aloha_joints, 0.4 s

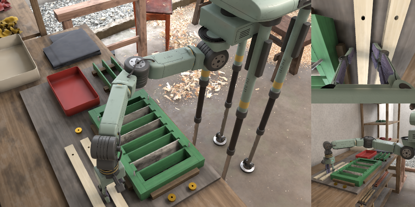R joints 9 98 -94 60 -81 91 -38, 841 230 37, 0 0 -100, 100 -3 0, 49. Torso joints 587. Base. Camera 1007 747 981, -39 -59 -71, -83 56 0
[0.165, 1.712, -1.643, 1.046, -1.414, 1.581, -0.659, 0.40, 0.587, 0.000, 0.000, 0.000]

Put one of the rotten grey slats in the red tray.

[0.164, 1.727, -1.635, 1.042, -1.405, 1.596, -0.662, 0.42, 0.588, 0.000, 0.000, 0.000]
